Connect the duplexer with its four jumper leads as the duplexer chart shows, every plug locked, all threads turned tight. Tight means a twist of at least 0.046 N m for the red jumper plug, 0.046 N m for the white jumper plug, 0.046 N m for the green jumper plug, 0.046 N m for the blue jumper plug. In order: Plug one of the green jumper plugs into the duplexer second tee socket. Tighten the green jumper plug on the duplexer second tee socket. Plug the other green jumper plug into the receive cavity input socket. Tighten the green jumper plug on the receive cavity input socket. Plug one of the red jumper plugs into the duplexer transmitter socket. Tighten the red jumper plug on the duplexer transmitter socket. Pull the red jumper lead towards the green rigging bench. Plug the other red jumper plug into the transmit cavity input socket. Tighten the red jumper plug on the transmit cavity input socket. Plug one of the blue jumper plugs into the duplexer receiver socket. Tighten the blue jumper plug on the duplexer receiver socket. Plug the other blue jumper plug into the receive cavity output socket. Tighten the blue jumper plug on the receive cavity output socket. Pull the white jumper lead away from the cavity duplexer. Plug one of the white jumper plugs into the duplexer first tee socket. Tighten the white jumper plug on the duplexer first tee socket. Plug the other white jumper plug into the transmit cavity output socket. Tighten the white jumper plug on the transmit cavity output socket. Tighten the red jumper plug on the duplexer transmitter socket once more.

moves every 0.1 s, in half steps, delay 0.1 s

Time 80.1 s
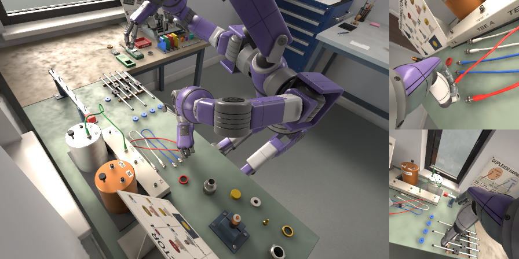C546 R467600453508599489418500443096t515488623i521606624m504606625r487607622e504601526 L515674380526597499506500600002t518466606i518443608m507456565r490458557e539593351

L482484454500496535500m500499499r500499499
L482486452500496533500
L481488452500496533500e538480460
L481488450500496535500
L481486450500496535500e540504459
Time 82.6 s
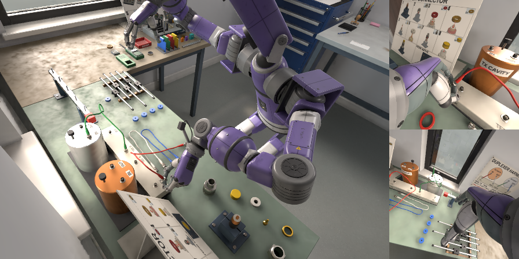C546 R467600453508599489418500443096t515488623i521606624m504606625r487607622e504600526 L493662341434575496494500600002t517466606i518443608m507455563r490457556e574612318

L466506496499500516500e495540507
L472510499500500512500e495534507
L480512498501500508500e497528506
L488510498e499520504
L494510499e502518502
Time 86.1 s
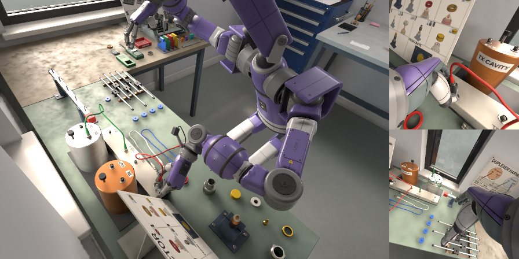C546 R467600453508599489418500443096t515488623i521606624m504606625r487607622e504600526 L489668340433574497494499600002t518466606i519443606m507455562r490456555e576626319

hold
hold
L496502499
L494500499498498500500
L492498499
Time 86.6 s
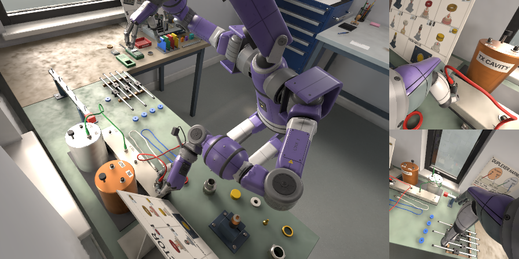C546 R467600453508599489418500443096t515488623i521606624m504606625r487607622e504600526 L489668340433574497494499600002t517466606i519443606m507455562r490456555e575626319

L490500500i500503499
hold
L492502501t501497498
L492502501
L494502501
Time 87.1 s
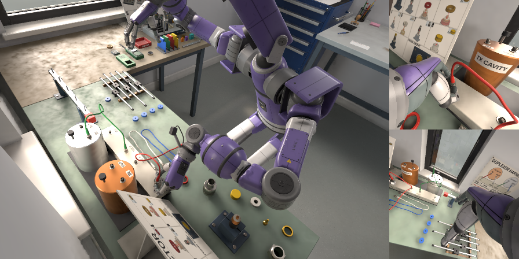C546 R467600453508599489418500443096t515488623i521606624m504606625r487607622e504600526 L487668340433574495493500600002t517466606i519442607m507455562r490456555e574627320

Lt500499499i500503499m500500501r500501501
Lt500498499m500500502r500501502
Li501504499
L498500500
Lm500500499
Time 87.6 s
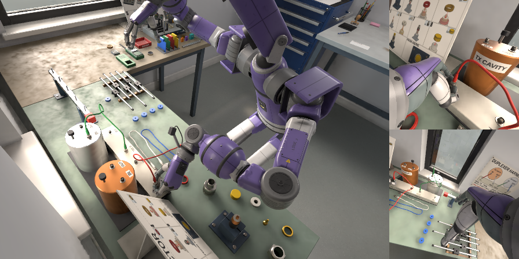C546 R467600453508599489418500443096t515488623i521606624m504606625r487607622e504600526 L487668340433574496493500600002t517466606i519442607m507455564r490457557e574627320

Lr500500499
L498500500500500498500
L500500500500500490500
L502500500501500482500
L502502500502500478500
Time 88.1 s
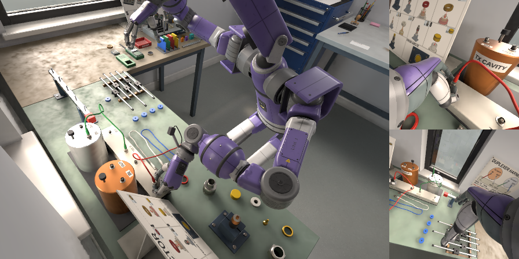C546 R467600453508599489418500443096t515488623i521606624m504606625r487607622e504600526 L487668340435576496493500600002t517466606i519442607m507455563r490457556e573626321

L500504502502500478500t501500500i500502499m500500501r500500501
L500504502501500482500m500501503r500501503
L500504500500500488500m500501504
Lt500499500i500503499
L500500502500500498500r500500501
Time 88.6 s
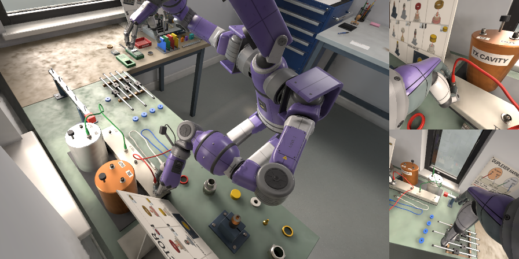C546 R467600453508599489418500443096t515488623i521606624m504606625r487607622e504600526 L488669340450586497493500600003t518466606i519442607m507456566r490458558e569624322

Lt500499500r500500501
hold
Li500502499
Lt500499500i500501500
Lt500501500i500499500r500500499
Lt500502500
Lt500503500i500498500
Lt500503500i500498500
Lt500503500i499496500
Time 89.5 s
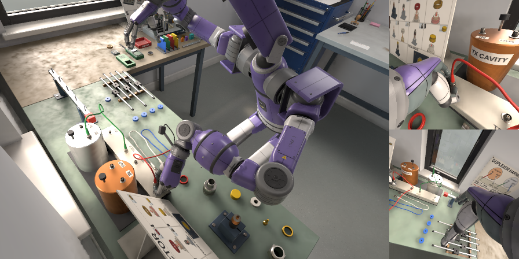C546 R467600453508599489418500443096t515488623i521606624m504606625r487607622e504600526 L488669340450587497493500600005t517468607i518440607m507456567r490458559e569624322

hold
Li499497500m500500501r500500501
Li500499500m500500502r500501502
L500498498501498494500e491490502
L498494498504490466500r500500501e458478521
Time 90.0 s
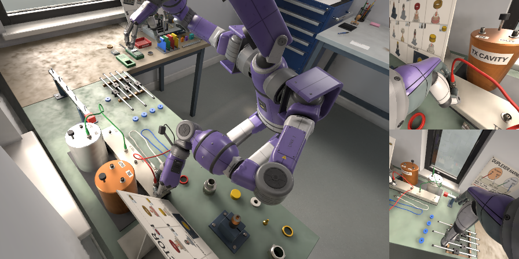C546 R467600453508599489418500443096t515488623i521606624m504606625r487607622e504600526 L488669340451587497493500600010t517471606i518436608m507456568r490459560e568624322

L498490500507484440500m500500501r500500502
L499492504506490456500m500501503r500500503
L502496502501496482500m500501504r500501504
Lm500500504r500501503
Lr500500502
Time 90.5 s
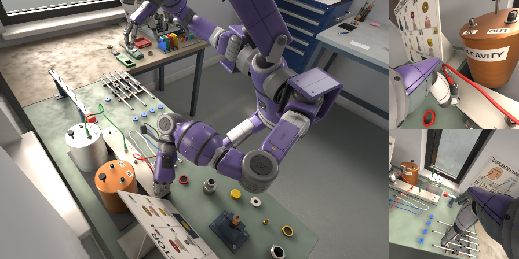C546 R467600453508599489418500443096t515488623i521606624m504606625r487607622e504600526 L489668340480598497485500599010t517471607i518436608m507457572r490460564e558620328

Lr500500502
hold
Lt500497500i500503500
L500500500502502500500t500495500i500505500
L500500502502502502500
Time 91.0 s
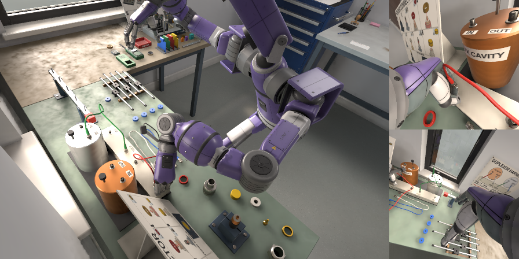C546 R467600453508599489418500443096t515488623i521606624m504606625r487607622e504600526 L489668340480598497485500599007t517469607i518438608m507456574r490460566e559620328

Li500505500
Lt500498500i500501500
hold
L500502500t501500498i501504498
Lt501494496i502510495m500500498r500500497
L500504500500504500500t502488492i503516491m500500497
L498502500500528500500t501486492i503516490r500500497
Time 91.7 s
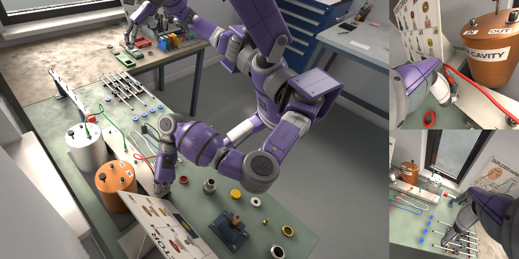C546 R467600453508599489418500443096t515488623i521606624m504606625r487607622e504600526 L489668340479598497486499599002t518466606i518441608m507456573r490460566e559620328

L498502500500552500500t502485493i503516491m500500497r500500497e540486469
L496502499500564500500m500500497r500500497
L498502500500568500500m500500497r500500497
L498502502500566500500t502485492m500500497r500500497
L498504502500566498500e554488473
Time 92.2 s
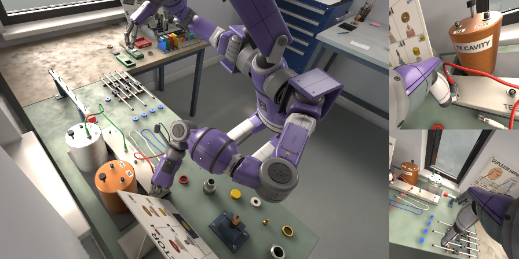C546 R467600453508599489418500443096t515488623i521606624m504606625r487607622e504600526 L489668340480598506530500595001t518465606i518441608m507456568r490460561e570618320

L496504501502566498500m500500497r500499497
L496504501502568500500
L495504503502568500500t502486492m500500497
L497504504500566500500i504517490m500499498r500499499e530488489
L497504504500564500500
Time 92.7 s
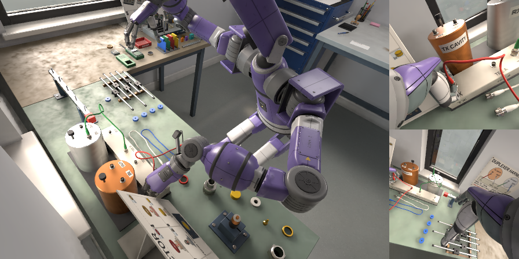C546 R467600453508599489418500443096t515488623i521606624m504606625r487607622e504600526 L489668340488598517581500559001t518465606i518441608m507456564r490459557e583616314

L497504506500564498500
L497504506502548498500
L497504506502532500500
L499504506500524500500
L499504506500522498500
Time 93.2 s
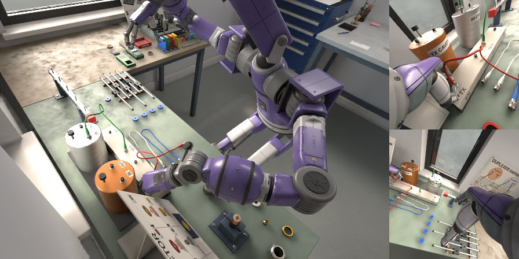C546 R467600453508599489418500443096t515488623i521606624m504606625r487607622e504600526 L488668340497598521599501512002t518465606i518442608m507455563r490458556e586614313

L499504508500522498500
L499502508500522498500
L499502508500522498500
L499502508502522498500e487500504
L499502508502522498500e487500504
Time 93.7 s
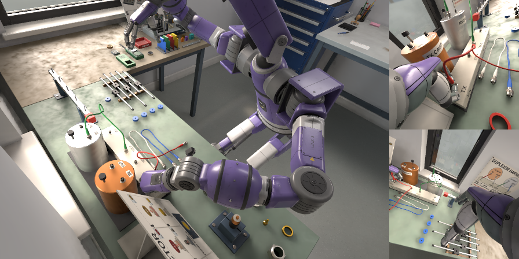C546 R467600453508599489418500443096t515488623i521606624m504606625r487607622e504600526 L488668340501598520600500494002t519466606i518442608m507455563r490458556e585615314

L501502508500524498500e485506505
L501502508500524498500e485506505
L501502508500522498500
L500502510500514498500
Lt498485491r500499499
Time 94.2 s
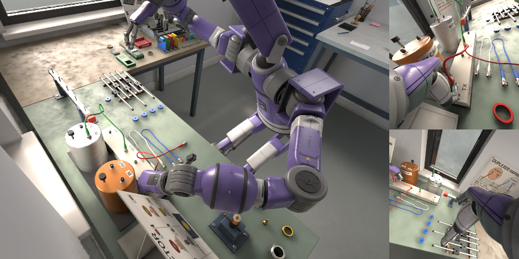C546 R467600453508599489418500443096t515488623i521606624m504606625r487607622e504600526 L488668340505598520596500473002t521466606i518442608m507455563r490458556e581616315

hold
hold
L500500500500500500500
hold
hold
L500500502
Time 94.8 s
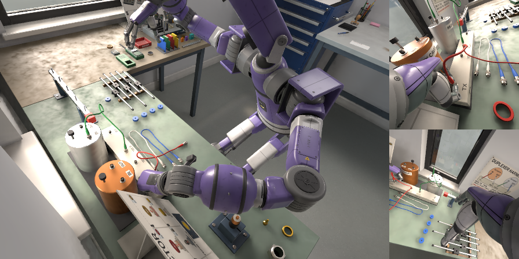C546 R467600453508599489418500443096t515488623i521606624m504606625r487607622e504600526 L488668340505598520596501472002t521466606i518442608m507455563r490457555e582616315

Lt498490495i502510494
Lt499498499i500502499
Lt500501500i500499500
Lt500502500i500498500
Lt500502500i500498500
Lt500503500i500498500
Lt499507501i499493500m500501503r500501503
Lt498506501m500501507r500501505
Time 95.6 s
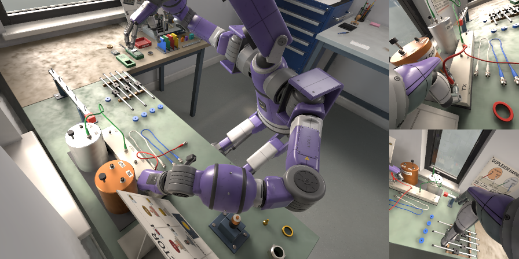C546 R467600453508599489418500443096t515488623i521606624m504606625r487607622e504600526 L488668340506598520596500472009t521471607i518438608m507455564r490457556e581616315

Lt497502500m500502507r500501506
Lm499500506r500501505
Lm499500505r500501505
Lr500501504
Lr500501503
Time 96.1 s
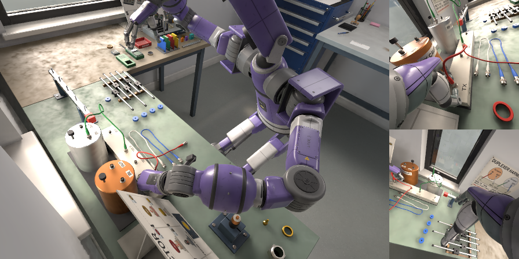C546 R467600453508599489418500443096t515488623i521606624m504606625r487607622e504600526 L488668340506598520596500472013t518473607i517433608m506457573r490459564e581616315

hold
hold
L500492498
L503482496500502498500
L503470492
L506462491500500500500
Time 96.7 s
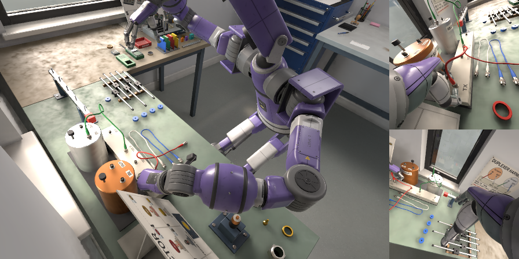C546 R467600453508599489418500443096t515488623i521606624m504606625r487607622e504600526 L488665339507598520596500471013t518473607i517433608m506457574r490460566e581614315

L514456492498496500500
L520452500496490499500
L521460516492474501500
L522474533486456501500
L522482545484448501500i501502499
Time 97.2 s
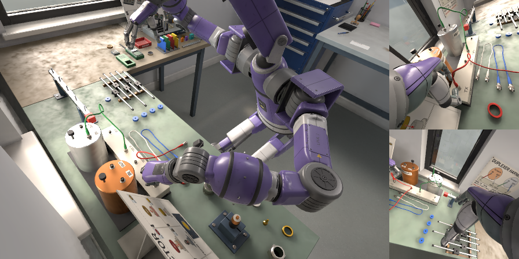C546 R467600453508599489418500443096t515488623i521606624m504606625r487607622e504600526 L493655340503599514600498491015t518473607i516429610m506457574r490460566e588608312

L521486553486448501500i501506497e496474501
L519488561486450499500i502510495e470476509
L518490568484450497500i503515494e448478515
L518496568485452495500i504520492
L516500548483450493500i502507497
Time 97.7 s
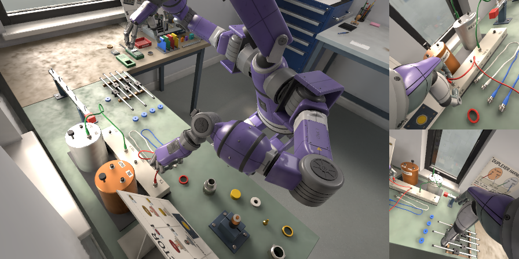C546 R467600453508599489418500443096t515488623i521606624m504606625r487607622e504600526 L498652353501600500591500541012t518473607i518434607m506457574r490460566e580602315

L514506543486448489500i501504498
L514506545486448489500e408488548
L516508548486448487500i499500500e408478558
L516510548488446486500e412460567
L516512548489446484500i499499501e417446576
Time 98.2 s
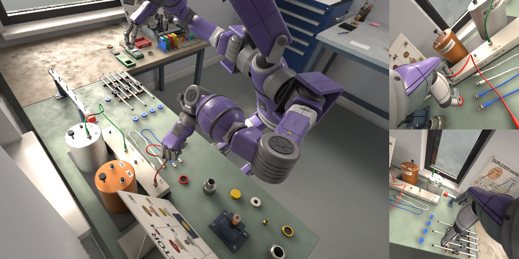C546 R467600453508599489418500443096t515488623i521606624m504606625r487607622e504600526 L503654364513599491560499580012t518473607i518435606m506456574r490460566e557596329

L516514548491448482500i499500501m501500500e427448584
L517516550493446482500e435456586
L517516550493446480500e443462587
L517518550495446481500e450478582
L517524550497444481500i500503499e458496572
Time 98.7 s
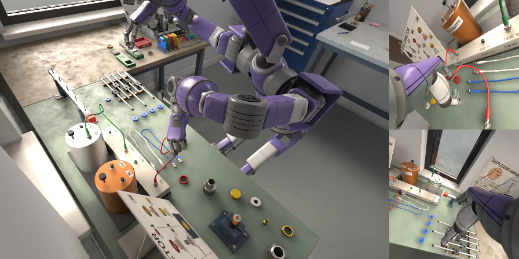C546 R467600453508599489418500443096t515488623i521606624m504606625r487607622e504600526 L508658376532595496514500599014t518473607i517432608m507456575r490460566e541586350

L517526550501446482500m499501499e464510561
L517526552503446482500i500505499e471522547
L517528552505446483500
L517528552505446485500i500505498
L516526548507446485500m500501500
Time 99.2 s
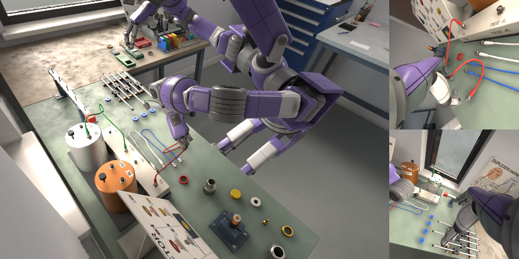C546 R467600453508599489418500443096t515488623i521606624m504606625r487607622e504600526 L512665389543589517464500593013t518473607i517434608m506456574r490460566e534593361

L516526546509450485500
L515522539508460489500
L514516535507472493500i499506499
L511510528507482497500
L510508524504488499500i498509498
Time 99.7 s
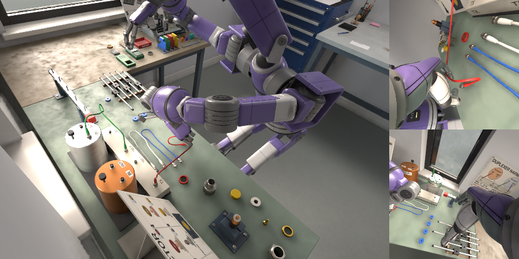C546 R466600453508599489418500443096t515488623i521606624m504606625r487607622e504600526 L514668395544584533439501579014t518473607i519429608m506457574r490460566e533600361

Li498510498
L510508520i498511498m500499500
hold
Li499512497
Li499513497
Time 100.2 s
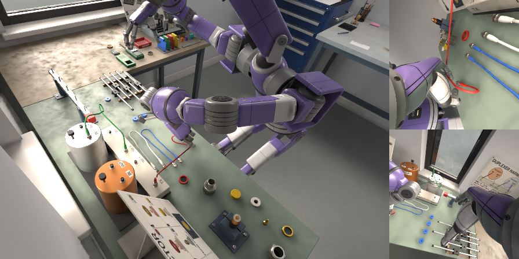C546 R466600453508599489418500443096t515488623i521606624m504606625r487607622e504600526 L514669395544583534438501579015t518473607i518430609m506457574r490460566e533600362

hold
Li500513497
Li500513496
L509506520t499504500i498508497
L502502509496496511500t499509500i497501497
